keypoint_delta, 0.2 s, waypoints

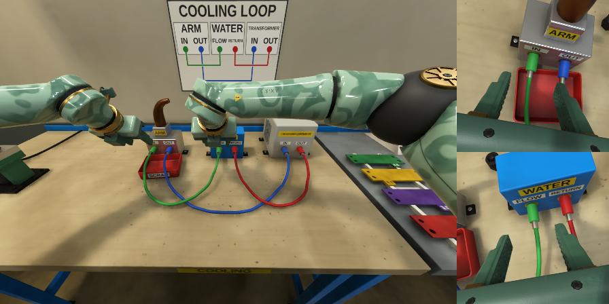R -36 256 415, -1 80 60, 100 1 0, 55. L -287 255 421, 1 80 61, 100 0 -2, 54. Base. Head 0 35. Camera 379, 0 58 82, 100 0 0

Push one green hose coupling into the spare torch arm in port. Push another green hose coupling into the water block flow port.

R500472471492502498510501498 L499472472510501498490502498 B501500500 E500500
